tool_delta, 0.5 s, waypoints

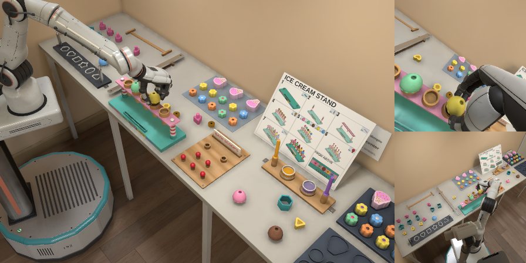R -182 1032 1251, -1 100 1, 75 0 66, 43, tips 22 31 176, 34 97 178, 9 93 178, -14 61 80, -31 60 72. Base. Camera 1204, 0 70 71, 100 0 0

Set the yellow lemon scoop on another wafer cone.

R502501501500500500486t501512498i500494499m500494498r500500500l501500500 B500500500
